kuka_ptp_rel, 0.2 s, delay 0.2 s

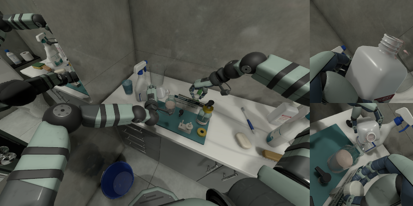R joints 138 62 46 95 50 -31 -99, 507 -318 181, 0 -1 -100, 64 77 -1, 22, tips 13 20 104, 20 54 105, 6 56 105, -9 36 47. L joints 97 2 66 92 18 73 -37, 600 -120 149, 69 -27 -67, -70 -1 -72, 58, tips 14 -5 104, 17 -76 105, 3 -75 105, -11 -75 102. Torso joints 735. Base. Head -12 48. Camera 132 -19 606, 65 -14 -75, -21 -98 0

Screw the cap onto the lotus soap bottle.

R: PTP_REL {A1 0.00, A2 0.03, A3 -0.02, A4 -0.04, A5 0.00, A6 -0.03, A7 -0.06}
R: GRIP(7.2)
L: PTP_REL {A1 -2.28, A2 0.33, A3 0.99, A4 -1.60, A5 -2.92, A6 -0.48, A7 3.20}
L: GRIP(43.8)
